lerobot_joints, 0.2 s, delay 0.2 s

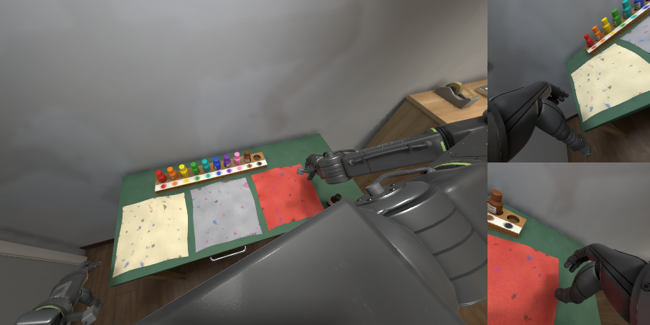R joints 16 97 -68 134 9 -60 117, 309 -414 938, 0 0 -100, 78 -62 0, 39, tips 12 14 105, 20 65 105, 5 65 105, -8 34 55, -18 33 50. L joints -47 44 13 142 21 -58 31, 299 301 938, 0 0 -100, -100 0 0, 81, tips 13 10 103, 18 -89 104, 3 -90 105, -11 -90 102, -24 -88 86. Torso joints 842. Base. Head -28 55. Camera 114 -35 1501, 51 -27 -82, -47 -88 0
{"right_j1.pos": 15.9, "right_j2.pos": 97.0, "right_j3.pos": -67.6, "right_j4.pos": 134.2, "right_j5.pos": 9.2, "right_j6.pos": -59.9, "right_j7.pos": 117.3, "right_grip.pos": 49, "right_thumb_x.pos": 12.4, "right_thumb_y.pos": 13.5, "right_thumb_z.pos": 104.5, "right_index_x.pos": 19.6, "right_index_y.pos": 65.3, "right_index_z.pos": 105.3, "right_middle_x.pos": 5.0, "right_middle_y.pos": 65.3, "right_middle_z.pos": 105.4, "right_ring_x.pos": -8.3, "right_ring_y.pos": 34.2, "right_ring_z.pos": 55.2, "right_little_x.pos": -17.9, "right_little_y.pos": 32.8, "right_little_z.pos": 49.9, "left_j1.pos": -46.5, "left_j2.pos": 43.9, "left_j3.pos": 13.0, "left_j4.pos": 141.7, "left_j5.pos": 20.7, "left_j6.pos": -58.3, "left_j7.pos": 31.4, "left_grip.pos": 100, "left_thumb_x.pos": 12.7, "left_thumb_y.pos": 10.4, "left_thumb_z.pos": 103.3, "left_index_x.pos": 17.7, "left_index_y.pos": -89.1, "left_index_z.pos": 104.2, "left_middle_x.pos": 3.3, "left_middle_y.pos": -89.6, "left_middle_z.pos": 105.2, "left_ring_x.pos": -10.5, "left_ring_y.pos": -90.1, "left_ring_z.pos": 102.1, "left_little_x.pos": -23.7, "left_little_y.pos": -87.9, "left_little_z.pos": 85.7, "t1.pos": 841.5, "forward.pos": 0.0, "left.pos": 0.0, "turn_left.pos": 0.0, "pan.pos": -28.1, "tilt.pos": 54.9}

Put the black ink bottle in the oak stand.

{"right_j1.pos": 15.9, "right_j2.pos": 107.7, "right_j3.pos": -84.7, "right_j4.pos": 135.7, "right_j5.pos": -4.3, "right_j6.pos": -55.7, "right_j7.pos": 138.9, "right_grip.pos": 50, "right_thumb_x.pos": 12.5, "right_thumb_y.pos": 13.3, "right_thumb_z.pos": 104.5, "right_index_x.pos": 19.6, "right_index_y.pos": 65.4, "right_index_z.pos": 105.4, "right_middle_x.pos": 5.0, "right_middle_y.pos": 65.4, "right_middle_z.pos": 105.4, "right_ring_x.pos": -8.3, "right_ring_y.pos": 34.2, "right_ring_z.pos": 54.7, "right_little_x.pos": -17.8, "right_little_y.pos": 32.9, "right_little_z.pos": 49.9, "left_j1.pos": -46.5, "left_j2.pos": 44.0, "left_j3.pos": 13.1, "left_j4.pos": 141.9, "left_j5.pos": 20.8, "left_j6.pos": -58.4, "left_j7.pos": 31.5, "left_grip.pos": 100, "left_thumb_x.pos": 12.7, "left_thumb_y.pos": 10.4, "left_thumb_z.pos": 103.3, "left_index_x.pos": 17.7, "left_index_y.pos": -89.1, "left_index_z.pos": 104.2, "left_middle_x.pos": 3.3, "left_middle_y.pos": -89.6, "left_middle_z.pos": 105.2, "left_ring_x.pos": -10.5, "left_ring_y.pos": -90.1, "left_ring_z.pos": 102.1, "left_little_x.pos": -23.7, "left_little_y.pos": -87.9, "left_little_z.pos": 85.7, "t1.pos": 840.5, "forward.pos": -0.1, "left.pos": 0.2, "turn_left.pos": 0.0, "pan.pos": -28.1, "tilt.pos": 54.9}
